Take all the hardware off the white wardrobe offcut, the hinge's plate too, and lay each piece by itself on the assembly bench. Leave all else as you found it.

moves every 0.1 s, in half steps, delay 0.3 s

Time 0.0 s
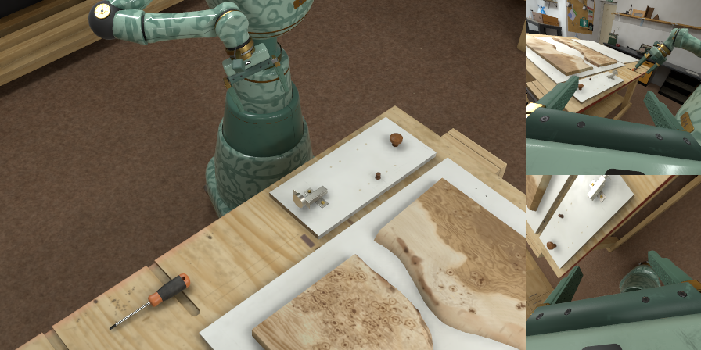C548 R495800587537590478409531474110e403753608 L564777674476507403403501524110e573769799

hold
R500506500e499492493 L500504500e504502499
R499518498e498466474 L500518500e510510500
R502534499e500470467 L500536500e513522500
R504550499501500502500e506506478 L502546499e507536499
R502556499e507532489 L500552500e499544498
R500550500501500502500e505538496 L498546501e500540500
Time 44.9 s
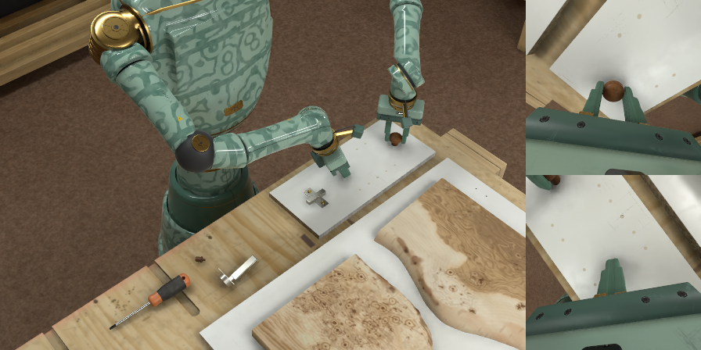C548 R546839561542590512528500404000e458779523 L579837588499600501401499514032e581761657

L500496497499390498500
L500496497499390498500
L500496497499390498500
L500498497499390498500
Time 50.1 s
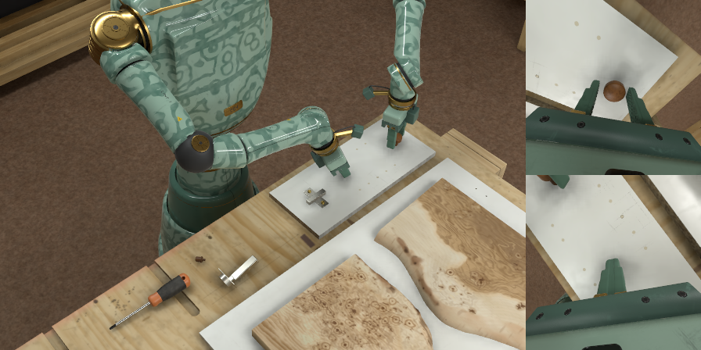C548 R546839561542590512528500404000e458779523 L579837588500600500555500583046e583754654

L502500499500500500460
L500500497500500500490
L500500497500492500490
L500498497500454500490
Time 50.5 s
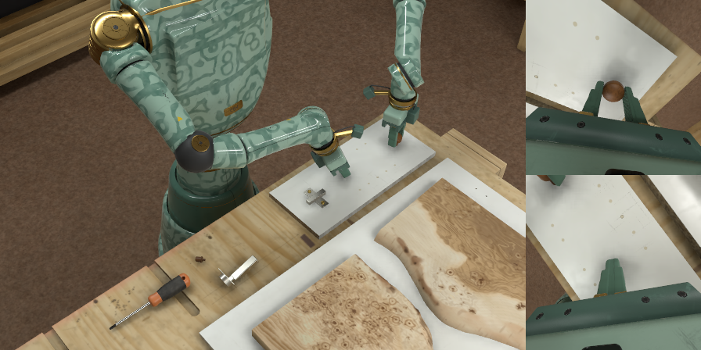C548 R546839561542590512528500404000e458779523 L579837588500600500555500584033e583754654

L499498498500412500500
L499496498500392500500
L499496498498390501500
L499496498497390500500
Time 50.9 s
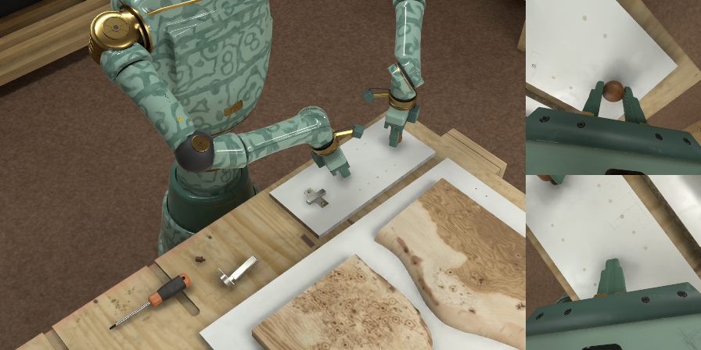C548 R546839561542590512528500404000e458779523 L579837588500600500534500594032e583754654

L500496497499390498500
L499496496497388500500
L499496496497388500500e498508504
L499496496497390500500
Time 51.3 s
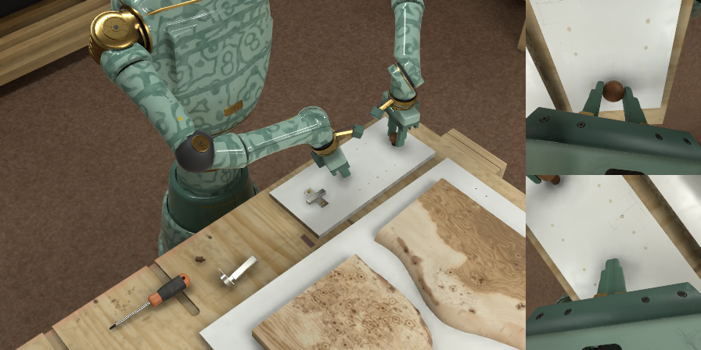C548 R546839561542590512528500404000e458779523 L579837588500600501454499589032e582758656

L499496496497390500500
L499496496497390500500
L499496496497390500500
L499496496499390498500
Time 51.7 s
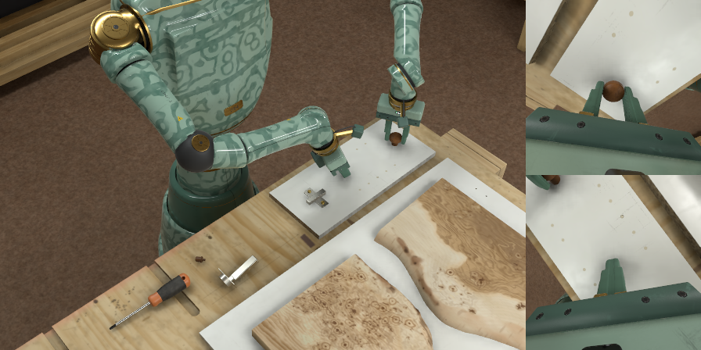C548 R546839561542590512528500404000e458779523 L579837588499600501403499525032e581760656

L500496497499390498500
L500496497499390498500
L500496497499390498500
L500496497499390498500
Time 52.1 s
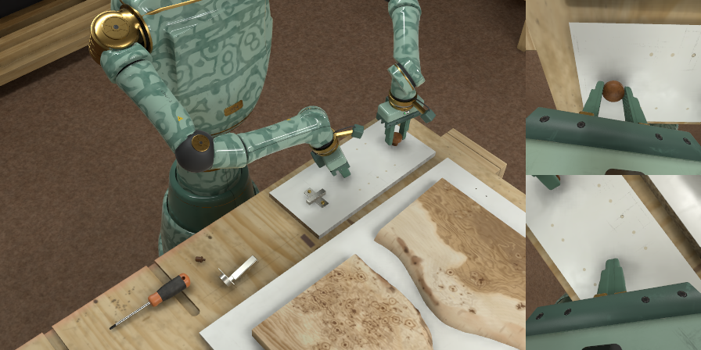C548 R546839561542590512528500404000e458779523 L579837588499600501411500454032e581764657

L500496497499390498500
L500496497499390498500
L500496497500390500500
L500496497498392501500
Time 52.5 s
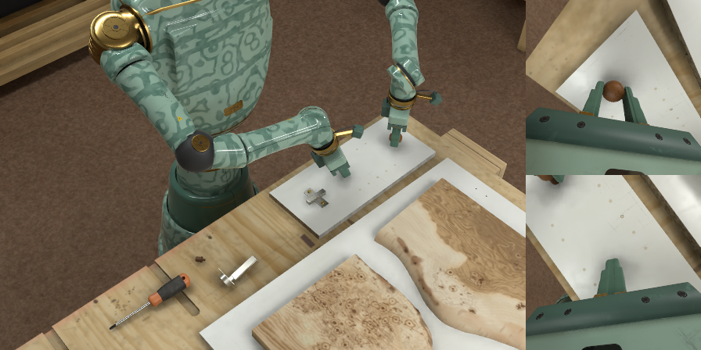C548 R546839561542590512528500404000e458779523 L579837588500600500485500401032e579768658

L499496498497390500500
L499496498498390501500
L499496498498392501500
L499498498499392498500
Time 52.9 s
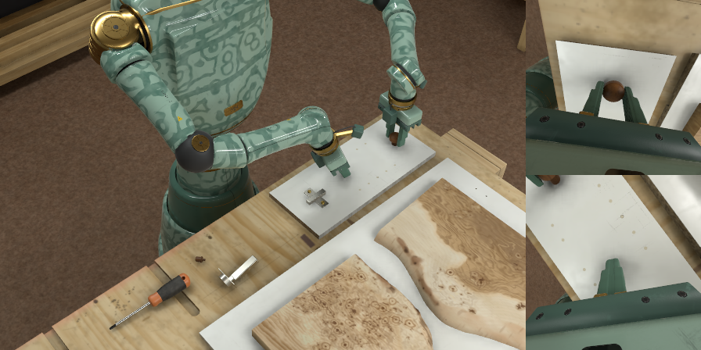C548 R546839561542590512528500404000e458779523 L579836588500600501564501423032e578772659

L499498498500398500500
L497498500498436501500
hold
L497498500500498500500
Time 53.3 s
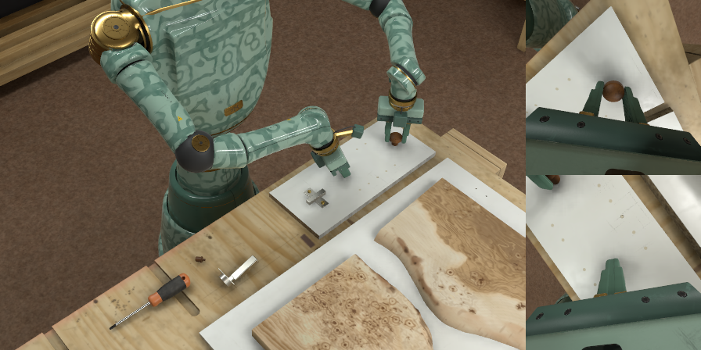C548 R546839561542590512528500404000e458779523 L580836588500600501600500494032e576777659

hold
hold
L497498500500502500514
hold
hold
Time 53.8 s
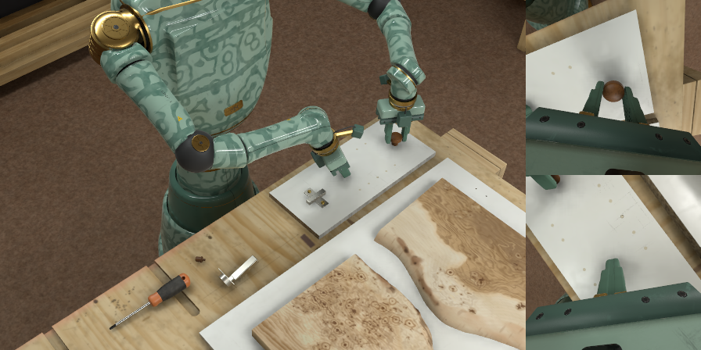C548 R546839561542590512528500404000e458779523 L580836588500600500599500514032e575779659

hold
L503500500500508500500
L502500499500546500500
L500500500500588500500
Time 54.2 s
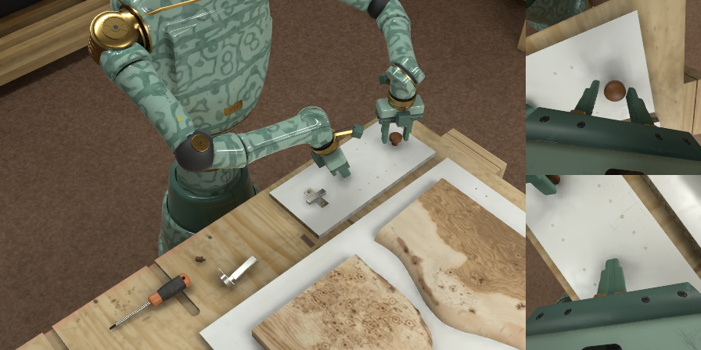C548 R546839561542590512528500404000e458779523 L579836588500600500599500513046e575779659

L501500502500606500500
L502502499502608499500
L502502499502610499500
L502500499500610500500
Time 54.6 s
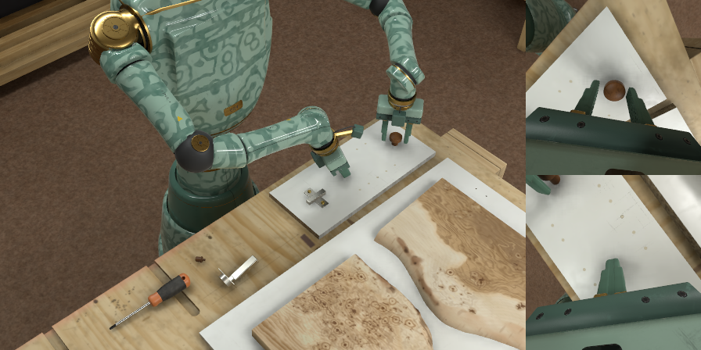C548 R546839561542590512528500404000e458779523 L579836588500600500595500469046e576777659

L502500499500608500500
L502500499500608500500
L503500500500608500500
L501500502502610499500
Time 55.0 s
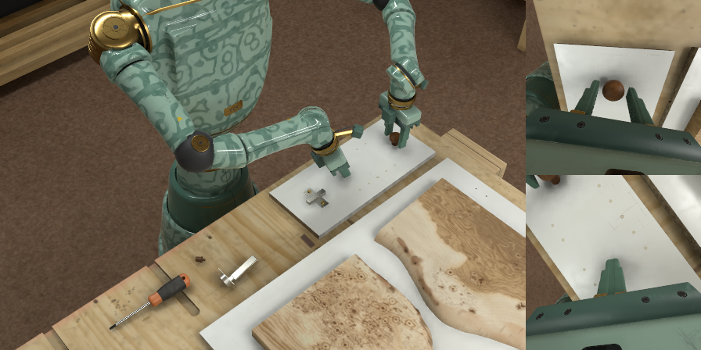C548 R546839561542590512528500404000e458779523 L579836588500600500540500409046e578772659

L500500500503610500500
L502500499501610502500
L502500499500610500500
L503500500500608500500
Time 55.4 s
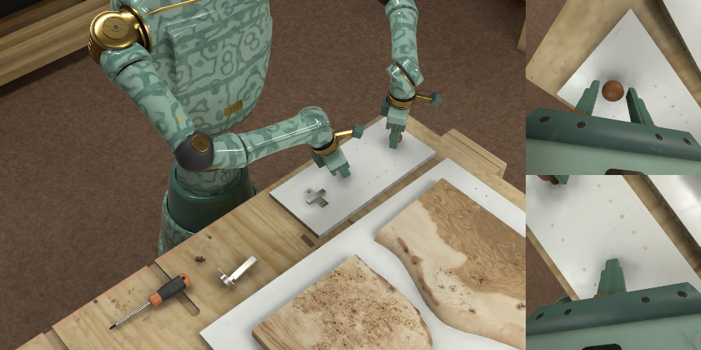C548 R546839561542590512528500404000e458779523 L579836588500600500460500409046e579768659

L502500499500608500500
L500500500500608500500
L500500500502610499500
L502500499502610499500
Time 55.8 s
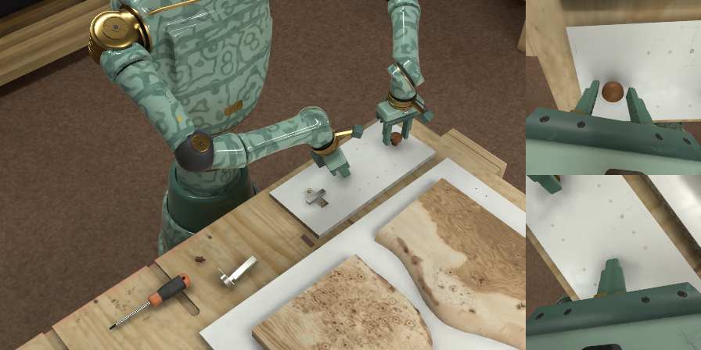C548 R546839561542590512528500404000e458779523 L579836588500600500409500459046e581764658

L502500499501610502500
L502500499501608502500
L502500499500608500500
L502500499500610500500
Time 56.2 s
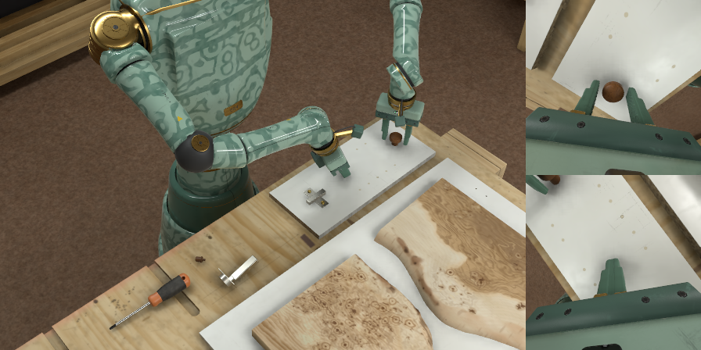C548 R546839561542590512528500404000e458779523 L579836588500600500413500549046e581760657

L501502502502610499500
L500502500502608499500
L502500499503608500500
L502500499503600500500
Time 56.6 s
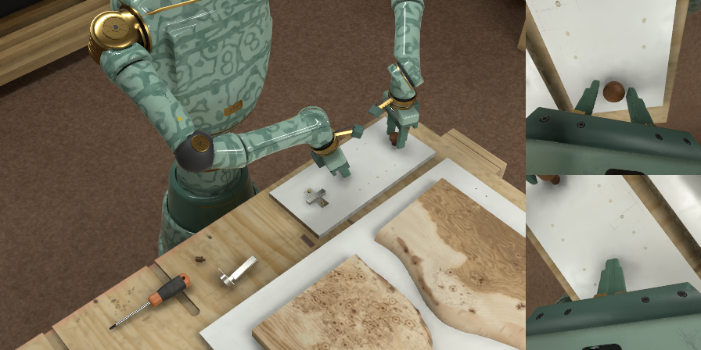C548 R546839561542590512528500404000e458779523 L579836588500600500479500598046e582757656

L502500499500562500500
L502500499500522500500
L501500502
hold
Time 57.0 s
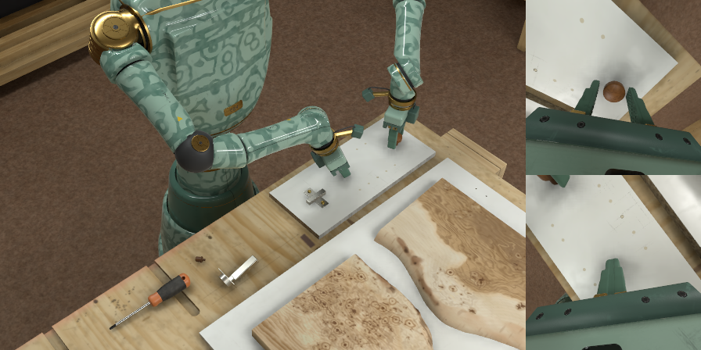C548 R546839561542590512528500404000e458779523 L579837588500600501547499588046e583754654

hold
L502500499500498500460
L502500499500498500460
L500500500500500500466
hold
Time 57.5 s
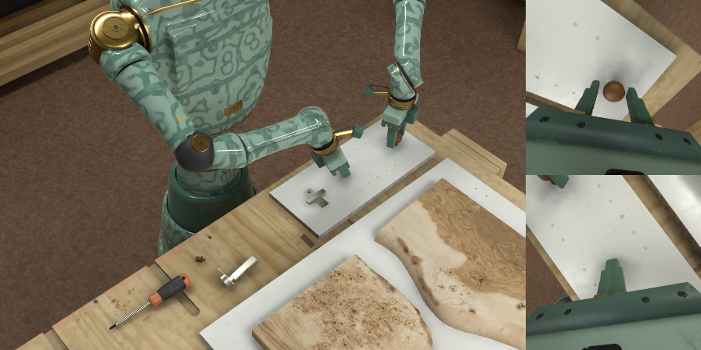C548 R546839561542590512528500404000e458779523 L579837588500600500555500583046e583753654

L499500498500492500500
L499500498498454501500
L499498498498414501500
L499498498498394501500
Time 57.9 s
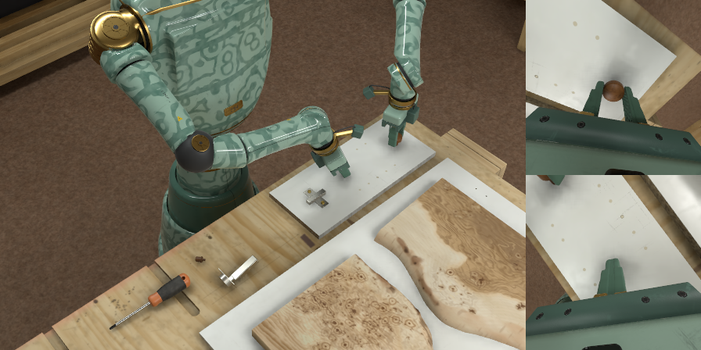C548 R546839561542590512528500404000e458779523 L579837588500600500554499584032e583753654

L499496498498390501500
L499496498498390501500
L499496498496390501500
L498496497497388500500
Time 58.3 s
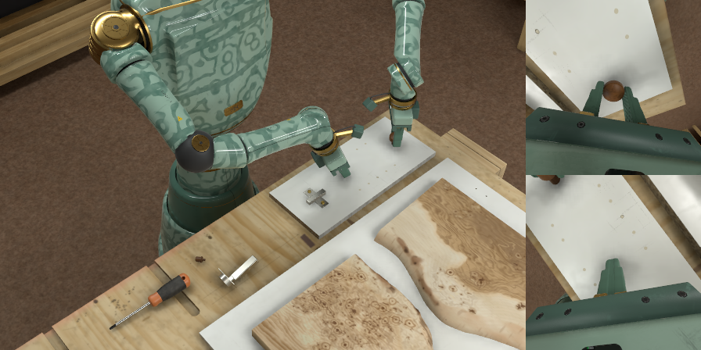C548 R546839561542590512528500404000e458779523 L579836588500600501493499600032e582756655

L499496496497390500500e498510504
L499496496497390500500
L499496496497390500500
L499496496497390500500
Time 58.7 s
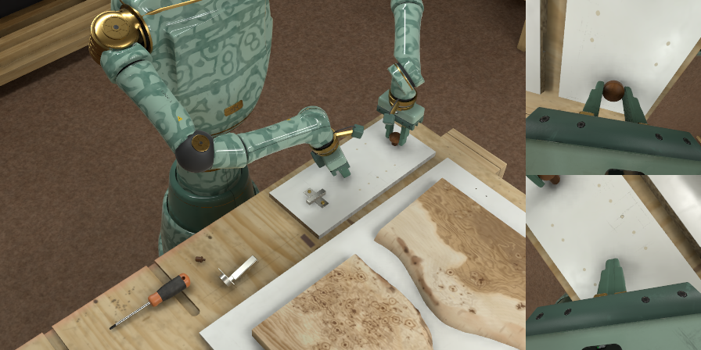C548 R546839561542590512528500404000e458779523 L579836588500600501421499562032e582759656

L499496496498390497500
L500498497499390498500
L500498497499390498500
L500498497499390498500
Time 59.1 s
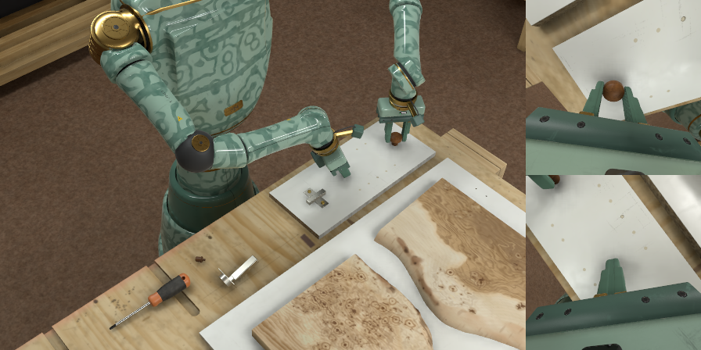C548 R546839561542590512528500404000e458779523 L579836588499600501401499483032e581762657

L500498497499392498500
L500498497499390498500
L500498497500390500500
L500498497498392501500
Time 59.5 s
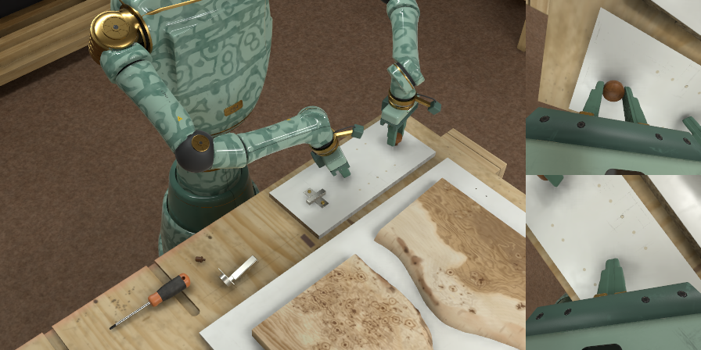C548 R546839561542590512528500404000e458779523 L579836588500600501446500416032e580766658

L500498497497390500500
L500498497498390501500
L499498498498392501500
L499498498499392498500
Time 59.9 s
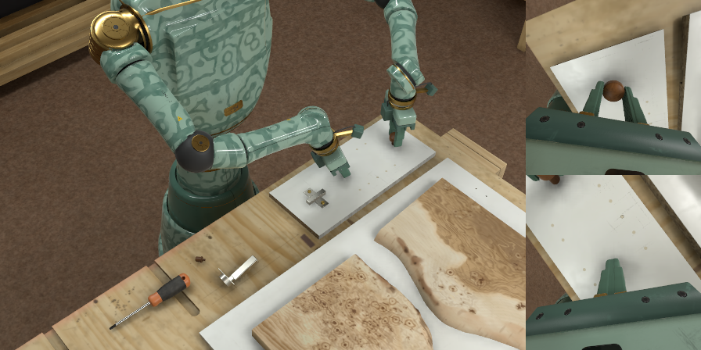C548 R546839561542590512528500404000e458779523 L579836588500600501527501404032e579770659

L499498498499390498500
L499498498497390500500e492516503
L499498498497398500500
L497498500500438500500
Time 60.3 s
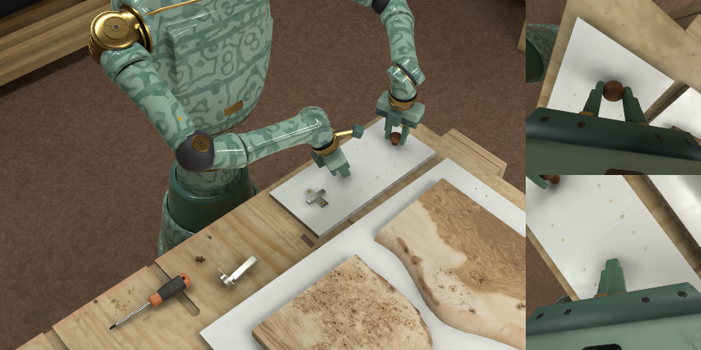C548 R546839561542590512528500404000e458779523 L579836588500600501589500455032e577775659

L497498500500480500500
hold
hold
L497498500500500500514
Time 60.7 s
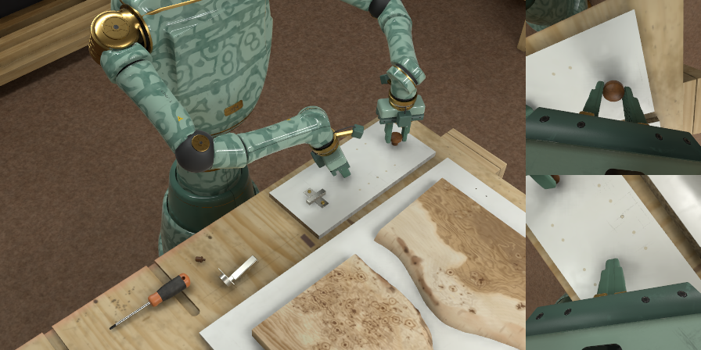C548 R546839561542590512528500404000e458779523 L580836588500600500599500513032e575778659

hold
hold
L501500502500502500500
L503502500500526500500
L502502499500570500500
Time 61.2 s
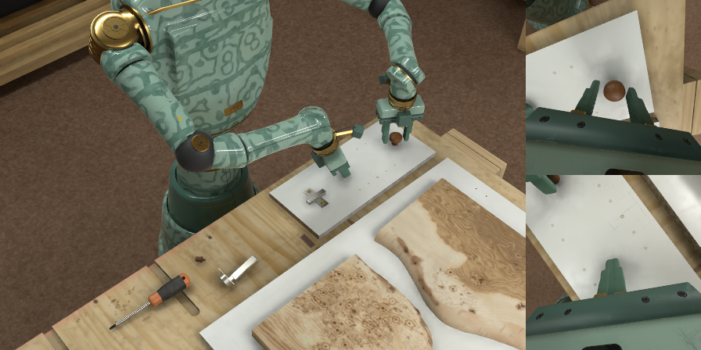C548 R546839561542590512528500404000e458779523 L579836588500600500599500514046e575778659

L502500499500600500500
L500500500500608500500
L501500502502608499500
L503500500502610499500
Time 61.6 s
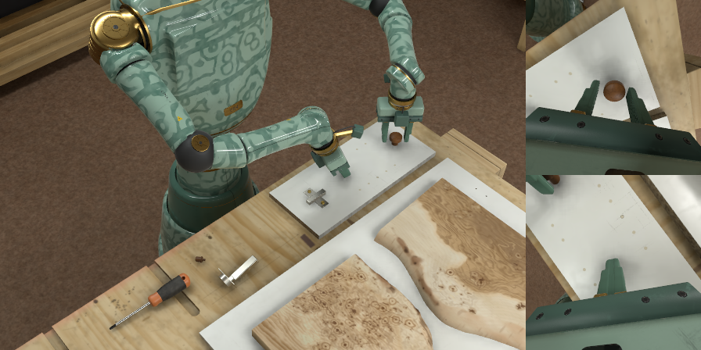C548 R546839561542590512528500404000e458779523 L579836588500600500599500489046e576776659

L502500499501610502500
L502500499501610502500
L502500499500610500500
L503500500500608500500
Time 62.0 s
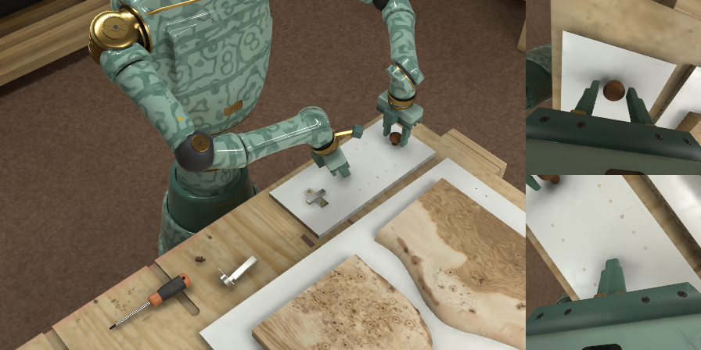C548 R546839561542590512528500404000e458779523 L579836588500600500559500419046e578772659

L501500502500608500500
L502502499500610500500
L502502499500608500500
L502500499500608500500
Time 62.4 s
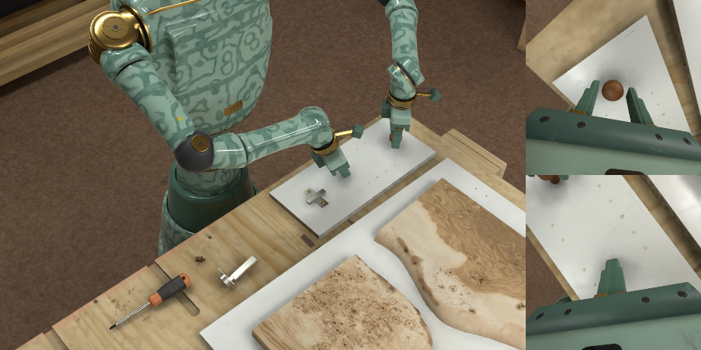C548 R546839561542590512528500404000e458779523 L579836588500600500479500402046e579767658

L502500499500608500500
L500500500502608499500
L500500500502608499500
L502500499500610500500
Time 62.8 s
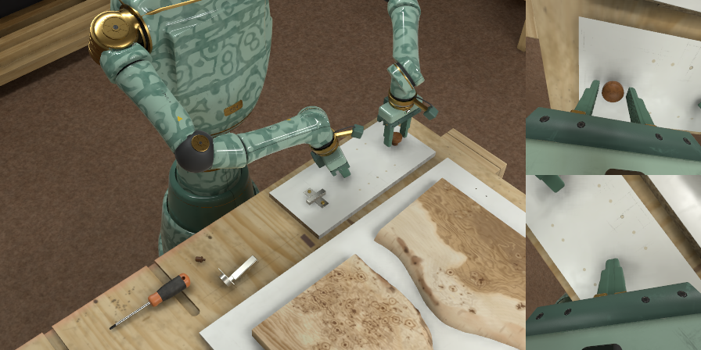C548 R546839561542590512528500404000e458779523 L579836588500600500414500450046e581764658

L502500499501610502500
L502500499503608500500
L502500499502608499500
L502500499500610500500
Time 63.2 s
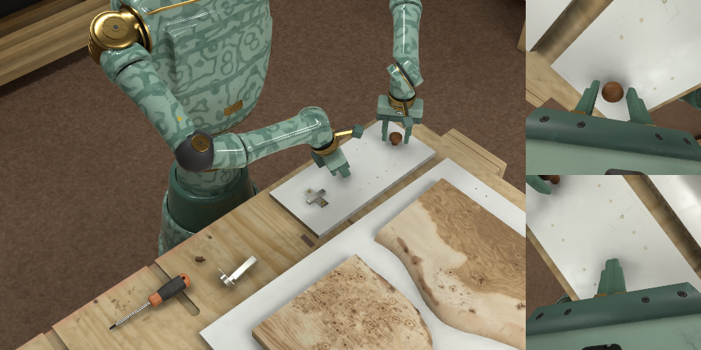C548 R546839561542590512528500404000e458779523 L579836588500600500405500530046e581760657

L501500502501610502500
L501500502501608502500
L502500499502608499500
L502500499502608499500
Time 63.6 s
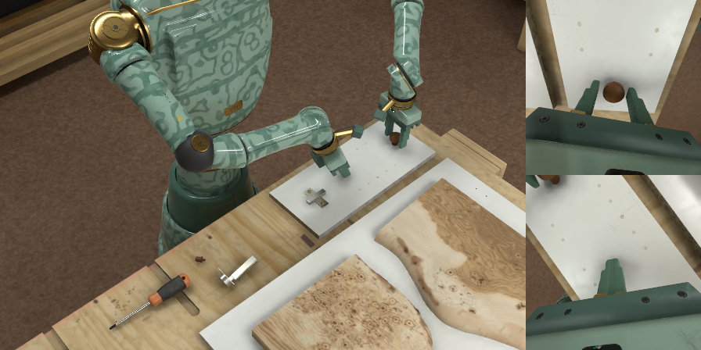C548 R546839561542590512528500404000e458779523 L579836588500600500459500591046e582757655

L502502499501584502500
L502500499500540500500
hold
L501500502500500500500
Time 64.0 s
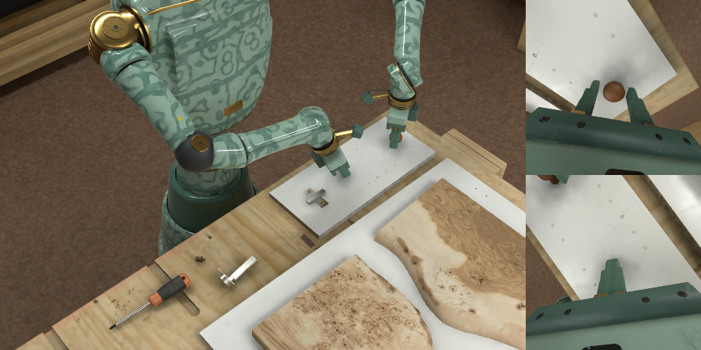C548 R546839561542590512528500404000e458779523 L579836588500600500539500592046e583754654

hold
L502502499500500500460
L502500499500500500460
L500500500500500500467
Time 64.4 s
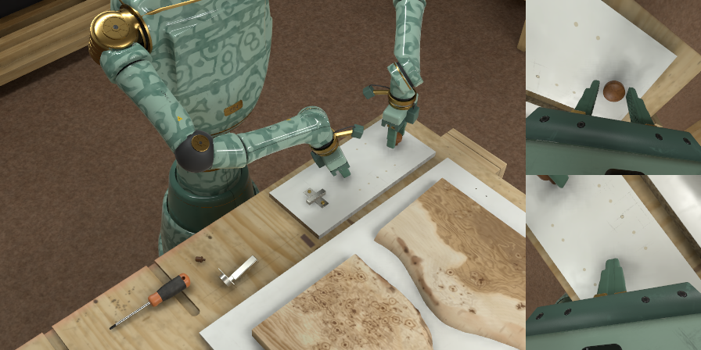C548 R546839561542590512528500404000e458779523 L579836588500600500555500583046e583753654

hold
L499500498501474502500
L499498498500430500500
L499498498498400501500
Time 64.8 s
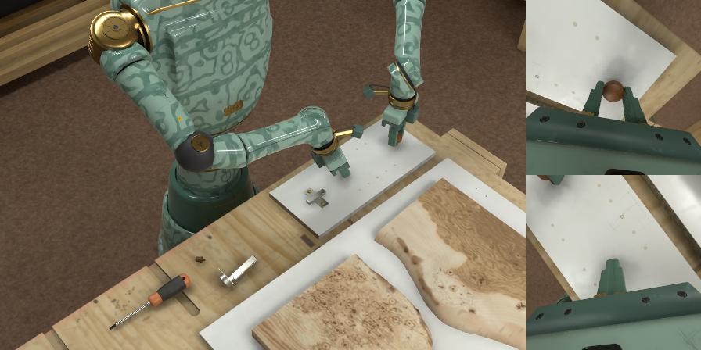C548 R546839561542590512528500404000e458779523 L579836588500600500555500583032e583753654

L499496498498392501500
L499496498498390501500
L499496498498390501500
L499496498497390500500
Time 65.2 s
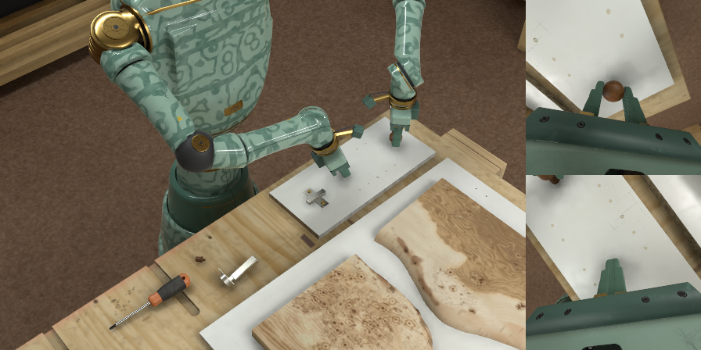C548 R546839561542590512528500404000e458779523 L579836588500600501503499600032e582755655

L500496497497390500500
L499496496497390500500
L499496496497390500500
L499496496497392500500
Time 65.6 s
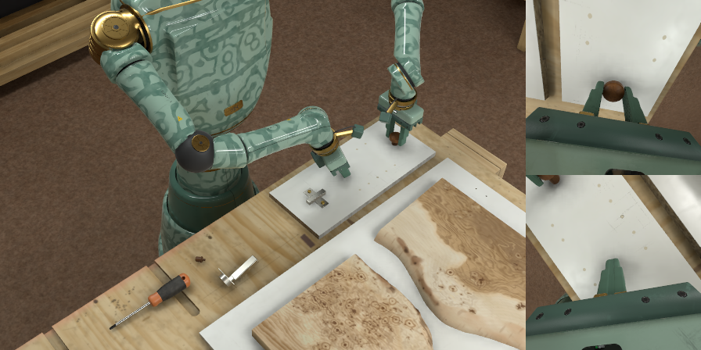C548 R546839561542590512528500404000e458779523 L579836588500600501428499569032e582758656

L500496497497392500500
L500496497497390500500e498508504
L500496497499390498500
L500496497499392498500
